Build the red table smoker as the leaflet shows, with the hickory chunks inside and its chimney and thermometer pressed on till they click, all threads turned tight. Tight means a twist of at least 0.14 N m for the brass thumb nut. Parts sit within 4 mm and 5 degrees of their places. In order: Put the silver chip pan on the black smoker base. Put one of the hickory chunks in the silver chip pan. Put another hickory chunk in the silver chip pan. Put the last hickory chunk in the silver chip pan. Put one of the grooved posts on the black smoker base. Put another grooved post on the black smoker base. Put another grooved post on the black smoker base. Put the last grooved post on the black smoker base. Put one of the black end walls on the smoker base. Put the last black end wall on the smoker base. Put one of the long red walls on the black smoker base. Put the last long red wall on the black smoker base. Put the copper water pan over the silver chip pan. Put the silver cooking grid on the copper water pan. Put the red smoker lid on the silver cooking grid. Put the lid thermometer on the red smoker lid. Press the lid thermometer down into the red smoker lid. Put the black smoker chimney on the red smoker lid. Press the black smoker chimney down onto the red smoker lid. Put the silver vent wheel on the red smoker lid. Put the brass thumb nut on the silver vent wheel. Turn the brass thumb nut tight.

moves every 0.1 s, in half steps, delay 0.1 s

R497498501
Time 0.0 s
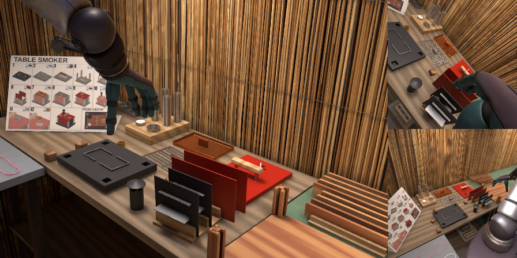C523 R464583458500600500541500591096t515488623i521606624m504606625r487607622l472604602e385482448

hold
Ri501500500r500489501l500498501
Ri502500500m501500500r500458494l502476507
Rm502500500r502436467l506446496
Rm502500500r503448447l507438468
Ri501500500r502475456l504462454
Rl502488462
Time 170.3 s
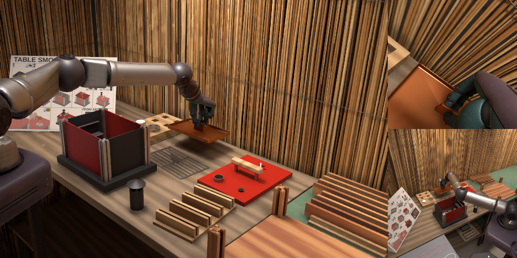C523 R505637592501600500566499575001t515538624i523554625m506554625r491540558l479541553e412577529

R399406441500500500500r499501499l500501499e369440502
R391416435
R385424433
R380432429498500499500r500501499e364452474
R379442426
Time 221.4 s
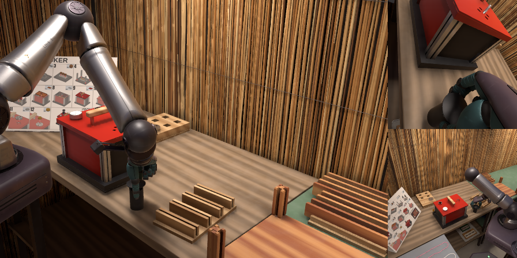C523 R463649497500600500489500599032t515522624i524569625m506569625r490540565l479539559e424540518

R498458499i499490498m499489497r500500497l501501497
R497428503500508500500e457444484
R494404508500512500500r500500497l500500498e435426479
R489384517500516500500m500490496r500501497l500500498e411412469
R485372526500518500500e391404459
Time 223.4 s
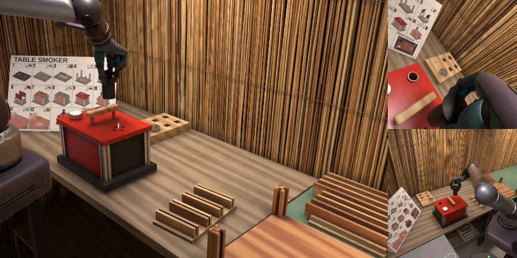C523 R437585549500600499533501595031t515522624i524568625m506568625r490543556l478542551e348522497

R437528615502520501500e460570522
R447550597502518501500e468570526
R458566576502516501500e473566523
R474566546502514501500e482554518
R486556522502510501500e488542514
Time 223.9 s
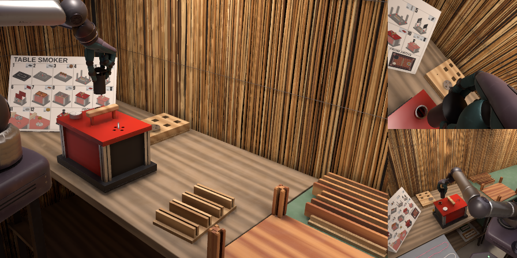C523 R425592572500600499545501589031t515522624i524568625m506568625r490543556l478542551e340536502

R494536508e492524508
hold
R501506498
hold
hold
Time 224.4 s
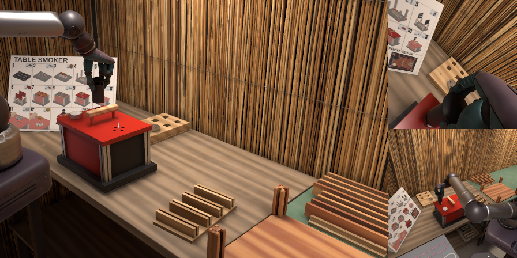C523 R424599576499600500549500587031t515522624i524568625m506568625r490543556l478542551e339541504

hold
R502500496
R502504496
R504510495502502501500t503519496i498490497
R503512497
R503514497
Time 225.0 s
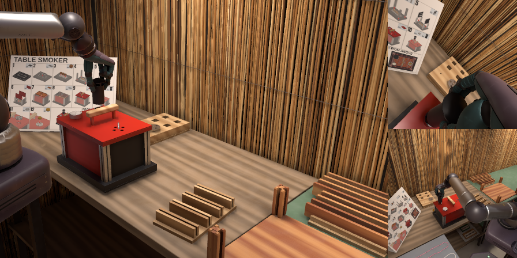C523 R424601575499600500549500587031t516522624i523568625m506568625r490543556l478542551e339541504

R502514496
R500514496
R500514496
R502514496t500519495
R501514498
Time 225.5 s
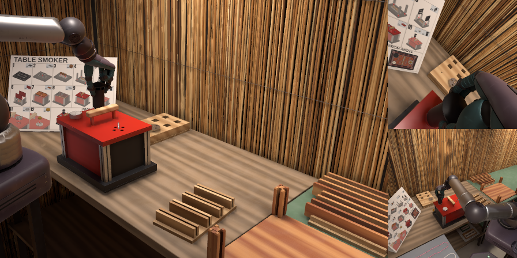C523 R424604575499600500549500587031t516522624i523568625m506568625r490543556l478542551e339542504

R501512498
R501512498
R502512496
R502510496
hold
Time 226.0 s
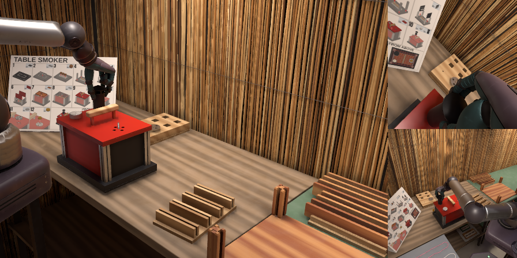C523 R424607575499600500549500587031t515522624i523568625m506568625r490543556l478542551e339543505

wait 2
Rt501516497i499491498m500492497
Rt500507499i500496499m500497499
Rt500499500i500501500m500501500
R500498496t500497500i500503500m500503500
Rt500496500i500505500m500504500
Rt500486500i500515500m500516500r500498504l500499503
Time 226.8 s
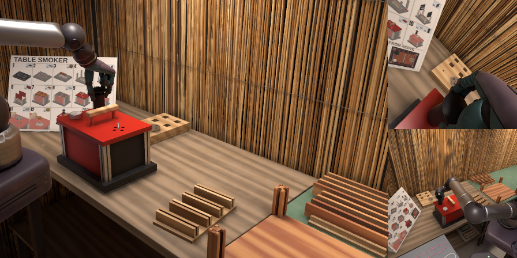C523 R424607575499600500549500587036t515519624i523571625m506570625r490543556l478542551e339543505

Rt500485500i500516500m500517500r500499504
Rt500490500r500498507l501498506
Rl501499503
Rr500500504
Rr500500502l500500502
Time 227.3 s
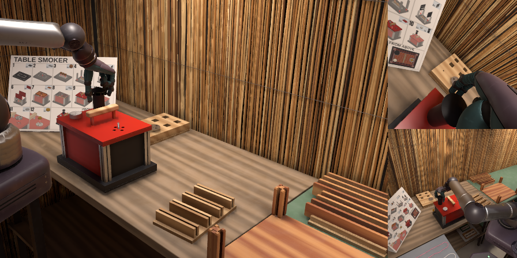C523 R424607575499600500549500587066t515506624i523587625m506587625r490541563l478540556e339543505

Rr500500502
R502498496
Rr500499502l500500502
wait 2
R502496496l501500501
R501488498e496504498
R499476497
R498464499
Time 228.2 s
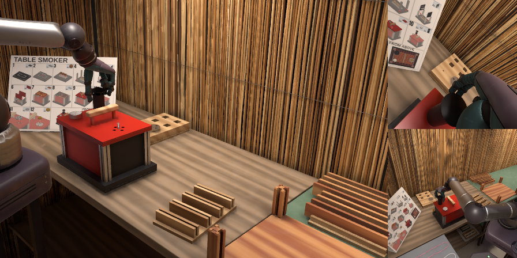C523 R424607575499600501549500587066t515506624i523587625m506588625r490540566l479539560e339543504

R498456499
R501456498501498498500
R501462498
R501474498
hold
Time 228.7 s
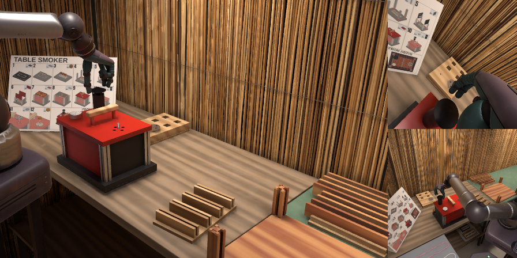C523 R423599575500600501549499587066t515506624i523587625m506588625r490540566l479539560e338540503

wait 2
R502498496
hold
Rt500510500i500490500m500491500
Rt500512500i500487500m500488500
Rt500511500i500488500m500488500
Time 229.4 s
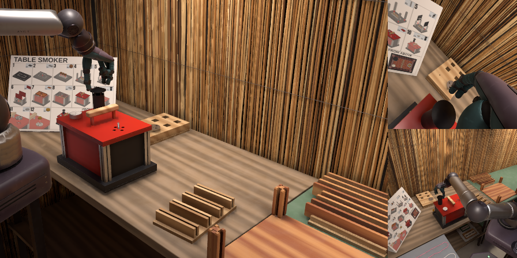C523 R423598575500600501549499587063t515507624i523585625m506586625r490540566l479539560e339539502

Rt500510500i500488500m500488500
Rt500510500i500493500m500490500
Rt500509500m500495500
Rt500503500i500497500m500496500
Rt500501500i500499500
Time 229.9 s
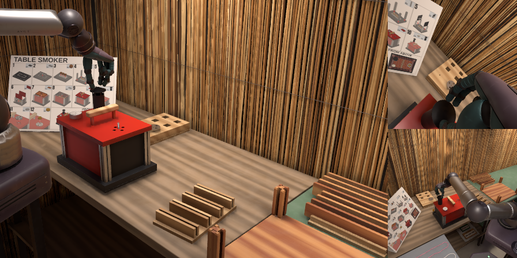C523 R423598575500600501549499587029t515525625i523569625m506568625r490540566l479539560e339539502

Rt501512497i500493499m500492498r500501498l500500498
Rt500505499i500498500m500498499r500500499l500499500
R501500498t499500500i501500500m500501500
R501504498t499495501r500500501l500500501
R501508498i500501500e496512505
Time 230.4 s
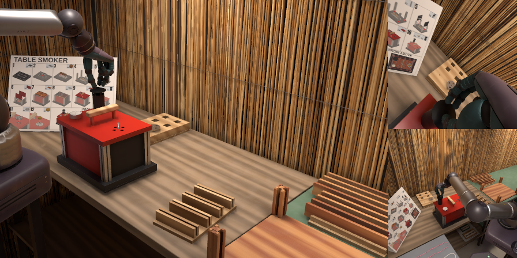C523 R423598575500600501549499587018t515531623i523565625m506564624r490540565l479539559e339539502

R502510496
R502510496
R502510496
R502514496
R502518496
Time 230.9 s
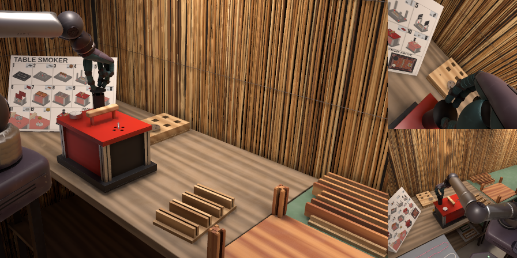C523 R423599575500600501548499587023t515528624i523566625m506566625r490540566l479539560e338541503

R502522496m501501501
R500526496t500500501
R499530497
R499532497497500501500t500503500i500499500m500501501
R501536498t501509498i500496499m499496499r500500498l500500498
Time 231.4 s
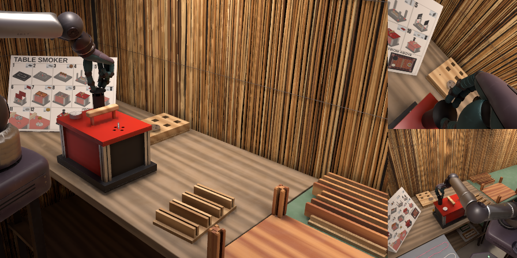C523 R423599575500600501549499587023t515527624i523566625m507566625r490540566l479539560e338541503

R504502502500500500500t501513497i499494499m499494499r500500497
R502500501500500500500t501512497m500494499l501500497
Rr500500497
R502502496r500500497l501501497
hold
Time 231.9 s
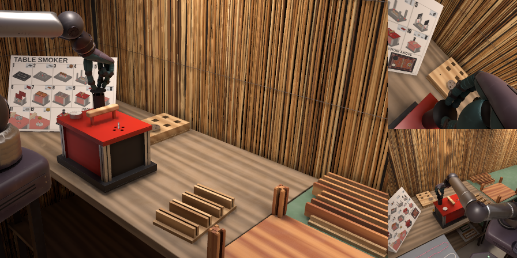C523 R424599576500600500549500587018t515529624i523561624m506565625r491540563l479539557e339540503

Rr499500497l500500498
Rl500500498
R500500496t500504499i501503500m499500500l500500499
R500496496t500491501i501513501m500511501r500500502l500500502
R500480496t500477502i501523501m500521501r500501505l501498503
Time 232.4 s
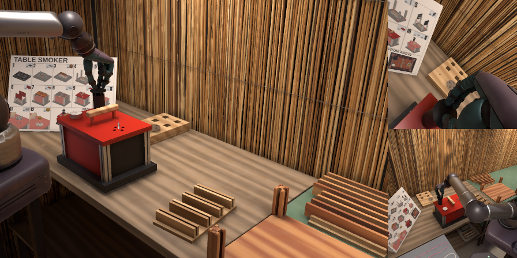C523 R423599575500600501549499587015t515533623i523562624m506564624r490540559l479540554e339540503

R502460496t500474502i500523501m500522501l500499505e500492496
R501432498500500500500r500500504e503482493
R503406499i500506500r500500502e508474490
R521416517r500500502l500500501e528476510
R552450546r500500501e556490543
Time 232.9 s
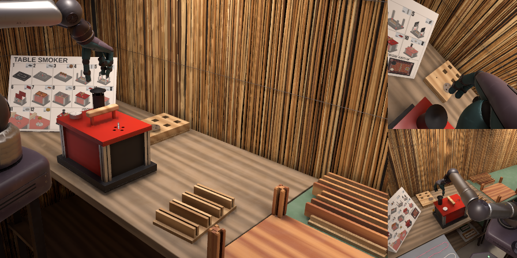C523 R424588576500600501549499587065t515507625i523587626m506587625r490540565l478539559e339537502

R579498572e580510572
R592536586e592528586
R594560587e595542585
R593576584e595552579
R588586580e596560572
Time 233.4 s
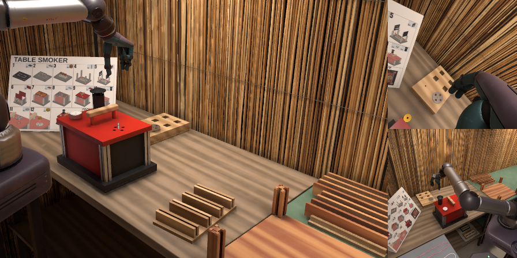C523 R439590590500600500549500587065t515506625i524587626m506587625r490540566l478539559e354539513

R584594578e594566565
R578602573e591570557
R572610567e590574550
R564620559e581578540
R556628552e577584534
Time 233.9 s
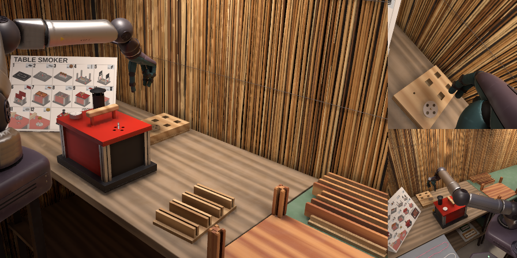C523 R456610605500600499549500587065t515506625i524587626m506587625r490540566l478539559e373552526

R546630541e565580525
R533626529e552580520
R521608517
R512584507
R506554502
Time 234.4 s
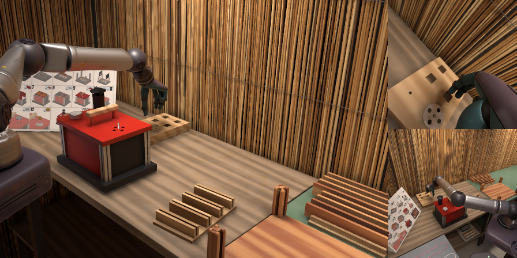C523 R464634613500600500549500587065t515506625i524587626m506587625r490540566l478539559e386567531

R503530499500500500500
hold
hold
hold
R502498496
R502500496
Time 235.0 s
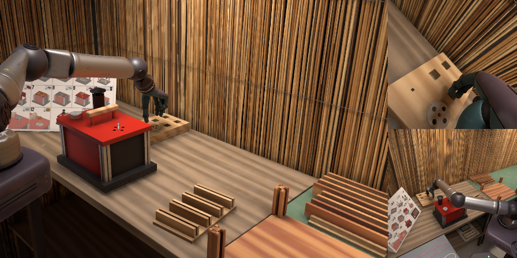C523 R464640613500600500549500587065t515506625i524587626m506587625r490540566l478539559e387571531

R503510499
R503524499500502500500
R503538499
R503544499
R503540499
R503534499
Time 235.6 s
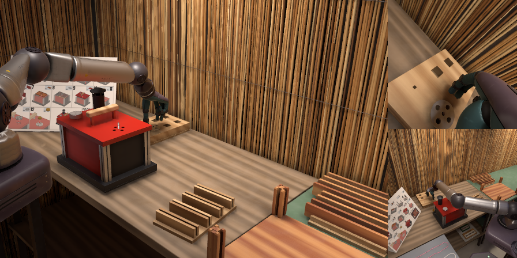C523 R464645613500600500549500587065t515506625i524587626m506587625r490540566l478539559e388573531

R501522498
hold
hold
hold
Rt500499500m500499500
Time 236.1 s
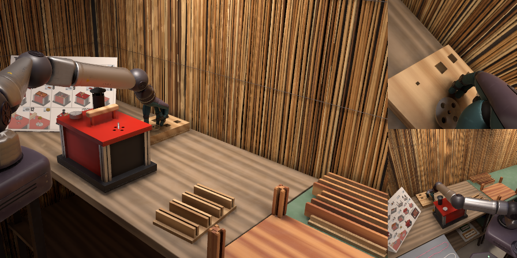C523 R465650613500600500550500587065t515506625i524587626m506587625r490540566l478539559e389575531

Rt500503500i500496500m500495500
hold
Ri500496500m500495500
Rt500503500i500496500m500495500
Ri500495500m500495500
Rt500503500i500495500m500495500
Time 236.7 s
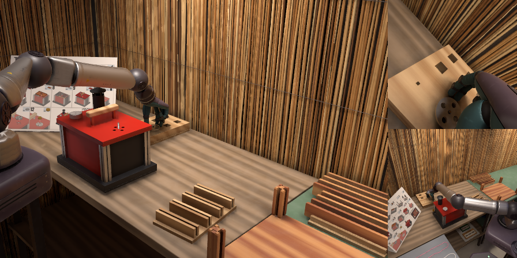C523 R465650613500600500550500587056t515510625i524582626m506580626r490540566l478539559e389576531

Rt500503500i500495500m500495500
Rt500504500i500495500m500495500
Rt500504500i500495500m500495500
Rt500500499i500494500m500499500
Ri500494500
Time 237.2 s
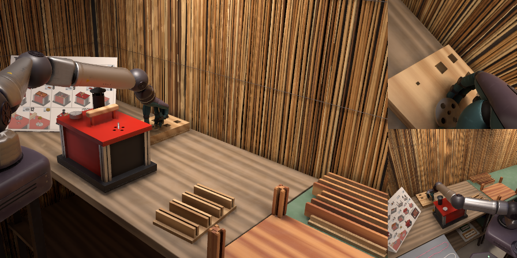C523 R465650613500600500550500587046t515513625i524574626m506574626r490540566l478539559e389576531

Rt500501500i500499500m500498500
Rt500509499i500497499m500495498r500500499
Rt501516498i499494498m500492497r500500497l501501498
Rt501519497i499492498m500490497
Ri499492498r500500497l501501497
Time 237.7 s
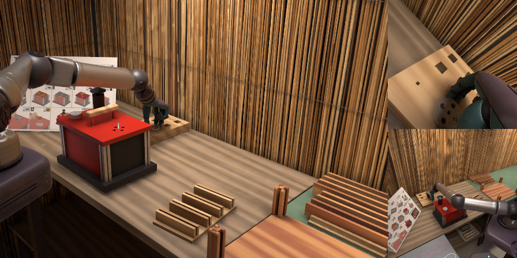C523 R465650613500600500550500587043t515514624i524572625m506573625r490540564l479539558e389576531

R502484496t501518497i499490498r500500497e498504499
R500466496l501500498
R499436491m500490497r500500497l500500498
R496406483
R494388463r500501497l500500498e464430492
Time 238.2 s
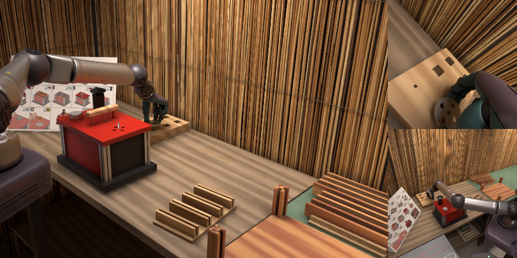C523 R464644613500600500550500587042t515515624i524572625m506573625r490540560l479540555e388574531

R489378443e450422486
R484382420t502518497r500501497l500501498e438416478
R478390402e434414472
R475402388e430414465
R473416378r499501499l500501499e431416458
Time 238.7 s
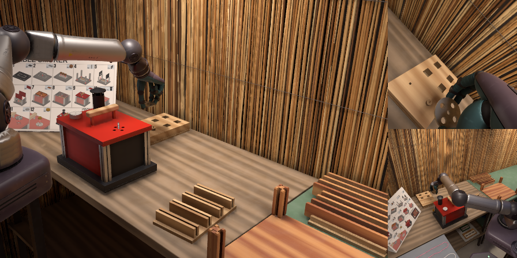C523 R461621600500600500550499587042t515514624i524572625m506572625r490541557l478541552e377558528

R470428368e432424455
R470440364e434430451
R468450359e437434448
R469460357e442438446
R468470352e448442444
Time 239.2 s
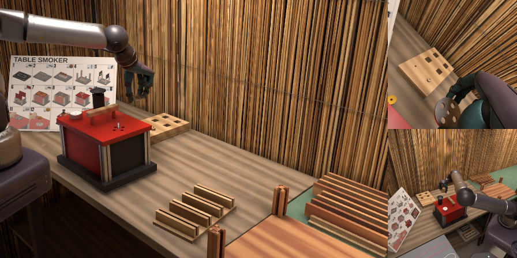C523 R454607574500600500550499587042t516514624i524572625m506572625r490542556l478542551e363542519

R466482352e452448443
R469496357e456460449
R470512368497498501500e465470459
R478526396e476484475
R484536428
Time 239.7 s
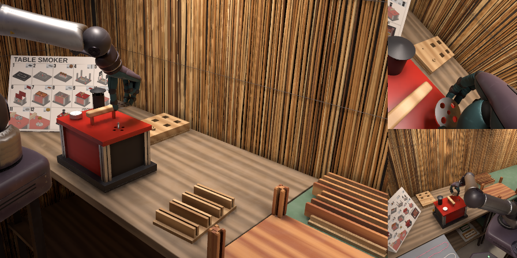C523 R447606547500600500549500587042t516514624i524572625m506572625r490542556l478542551e353532509

R494532458
R498520478500500500500
R500508489
hold
hold
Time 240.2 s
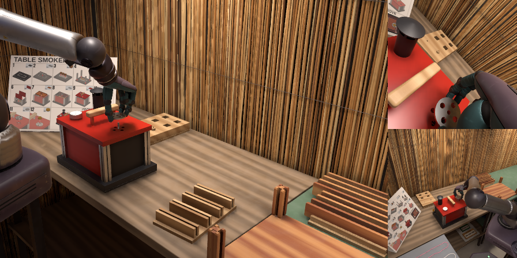C523 R445611540500600500549500587042t516514624i524572625m506572625r490542556l478542551e351532508

hold
R502502496
R503506497
R505510498499500502500
R505512498
R503514499
R501514498
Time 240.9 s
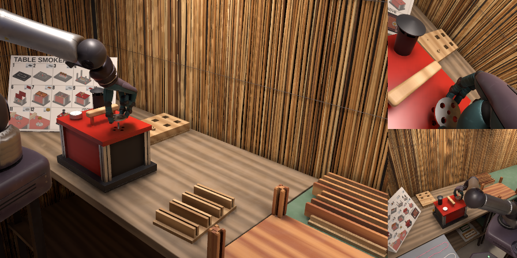C523 R445612540500600499549501587042t516514624i524572625m506572625r490542556l478542551e352532509

R502514496
R502514496
R502514496
R501514498
R501514498
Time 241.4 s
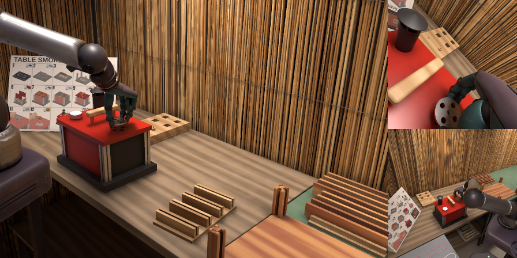C523 R446615540499600499549501587042t516514624i524572625m506572625r490542556l478542551e353533510

R502514496
R502514496
R502510496
hold
hold
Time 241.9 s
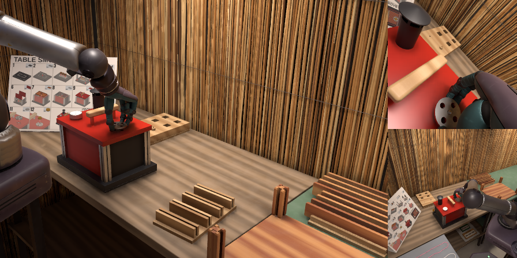C523 R446618540499600499549501587042t516514624i524572625m506572625r490542556l478542551e354535511

hold
Rt501511499i499494499m500495499
R500498496t500502500i500499500m500499500
R499498493t500498500i500502500m500502500
Rt500496500i500504500m500504500
R499498493t500493500i500511500m500510500r500499501l500499501
Rt500492500i499515500m500514500r501497503l500500503
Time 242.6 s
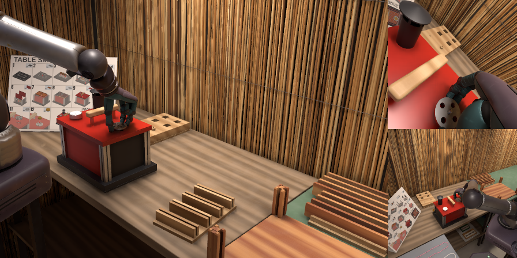C523 R445618540499600499549501587047t515512624i524574625m506575625r490542556l478542551e354535511

Rt500497500i500510500m500510500r500499506l501498505
R501496498m500504500r500499505l501499503
R501480498l501498504e496496494
R502460501502498501500i500499500r500500502e495486487
R499440513502490501500r500500502l501499503e499474482
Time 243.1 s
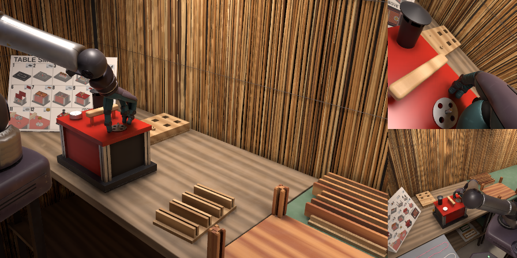C523 R445618539499600499549501587065t515507624i524587625m506587625r490540562l478540556e353534510

R496428531503478503500r500500502l500500502e513462484
R491430559502468505500r500500502e527464492
R486440585503460508500r500500502e540472504
R483452603503454508500e548484516
R481460613502452510500e554490522
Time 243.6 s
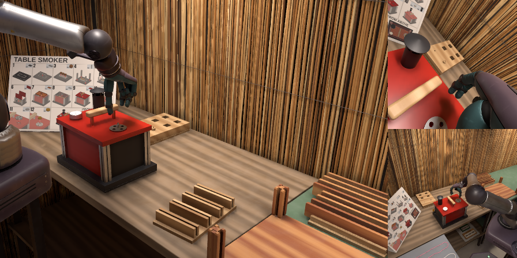C523 R444605548497600501535501594064t515507624i524586625m506587625r490540565l478539559e356528508

R479468619502452510500e559500531
R478476621502452510500e563510535
R478490621502452510500e567522543
R479504619501452509500e571534547
R482530612501454509500e576548551
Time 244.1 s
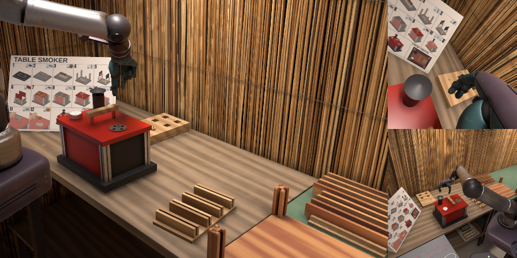C523 R440599572491600499502501600064t515507624i524586625m506587625r490540566l478539559e368529514

R483556599501454509500e579562555
R487584579501454509500e580572553
R491602557500452511500e581580549
R495616537498452510500e581586545
R497624523498452510500e579594539
